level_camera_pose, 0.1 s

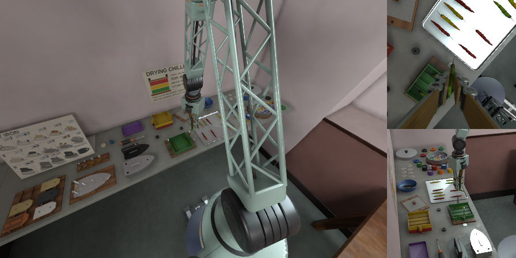R -1 671 616, 1 100 0, 85 -1 -52, 11. Base. Head -28 49. Camera 838, 0 75 66, 100 0 0
R500668404501600500585499448011 B500500500 E500500

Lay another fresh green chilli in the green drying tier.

R489668399500600500599500483010 E501499
